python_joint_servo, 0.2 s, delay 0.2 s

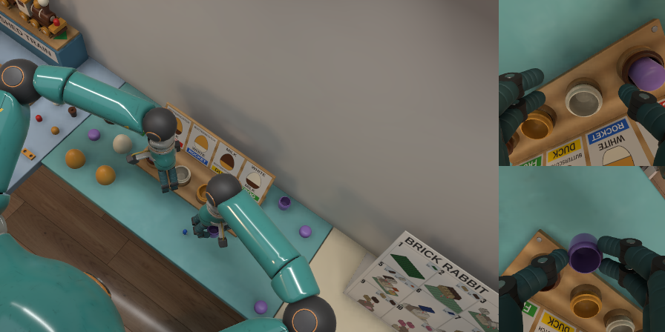R joints 142 69 -95 115 115 -82 -65, 441 -130 91, -1 0 -100, -73 69 1, 26, tips 0 -20 145, 12 22 146, -12 23 146. L joints 137 56 -88 102 -68 85 129, 480 65 92, 0 0 -100, 56 83 0, 68, tips 0 43 146, 12 -42 147, -12 -42 147. Torso joints 359. Base. Camera 102 -298 1216, 42 16 -89, 58 -80 13
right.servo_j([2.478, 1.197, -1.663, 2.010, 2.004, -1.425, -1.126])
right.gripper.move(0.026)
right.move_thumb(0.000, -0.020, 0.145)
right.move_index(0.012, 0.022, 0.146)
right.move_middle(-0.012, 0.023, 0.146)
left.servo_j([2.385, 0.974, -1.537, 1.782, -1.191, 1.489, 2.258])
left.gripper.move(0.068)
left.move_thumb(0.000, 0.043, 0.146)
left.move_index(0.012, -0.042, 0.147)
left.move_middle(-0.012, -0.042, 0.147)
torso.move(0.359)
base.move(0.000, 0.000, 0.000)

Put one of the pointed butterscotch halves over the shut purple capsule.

right.servo_j([2.487, 0.971, -1.651, 1.785, 2.031, -1.429, -1.123])
right.gripper.move(0.011)
right.move_thumb(0.000, -0.012, 0.142)
right.move_index(0.012, 0.016, 0.144)
right.move_middle(-0.012, 0.016, 0.144)
left.servo_j([2.368, 1.288, -1.515, 2.032, -1.178, 1.525, 2.201])
left.move_index(0.012, -0.043, 0.147)
left.move_middle(-0.012, -0.043, 0.147)
torso.move(0.358)
